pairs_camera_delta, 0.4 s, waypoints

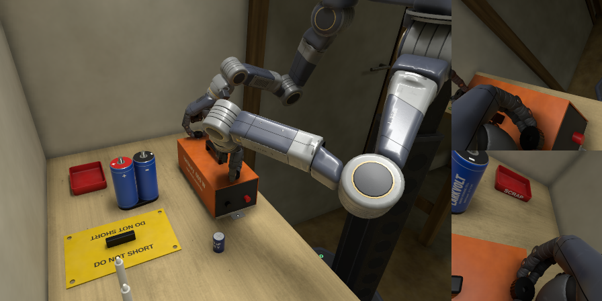R -92 -58 1032, -2 85 52, -100 -1 -1, 23, tips 15 27 124, 24 65 125, 6 66 125, -9 40 59, -21 39 53. L 22 61 837, -3 86 51, -18 50 -85, 23, tips 15 -28 124, 24 -66 125, 10 -66 125, -10 -40 61, -21 -39 55. Base. Camera 611, 3 -86 -51

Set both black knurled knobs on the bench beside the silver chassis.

R: rotation rx=+1.0 ry=-45.2 rz=-27.6 grip=-16 thumb thumb_x=+1 thumb_y=+25 thumb_z=-8 index index_x=-2 index_y=-10 index_z=-3 middle middle_x=-1 middle_y=-11 middle_z=-4 ring ring_x=-1 ring_y=+0 ring_z=-2 little little_x=+0 little_y=+1 little_z=-2 | L: position x=+2 y=+1 z=+0 rotation rx=+1.5 ry=-45.2 rz=-27.1 grip=-15 thumb thumb_x=+1 thumb_y=-12 thumb_z=-3 index index_x=-1 index_y=+6 index_z=-1 middle middle_x=-4 middle_y=+7 middle_z=-2 ring ring_x=+0 ring_y=-1 ring_z=-3 little little_x=+0 little_y=-1 little_z=-3 | base forward=+0 left=+0 turn_left=+0.0
